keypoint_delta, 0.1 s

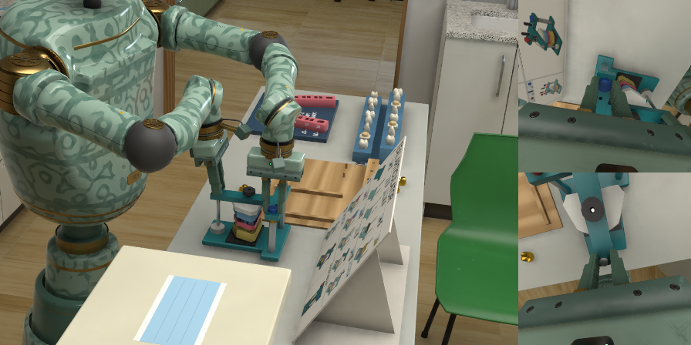R -51 848 1666, 18 98 -3, -21 1 -98, 19. L 68 846 1585, 0 100 -1, -98 1 21, 20. Base. Camera 974, 2 44 90, 100 -4 0

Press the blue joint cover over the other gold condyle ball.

R502509499498501504496500496 L503509500516500496477501505 B500500500
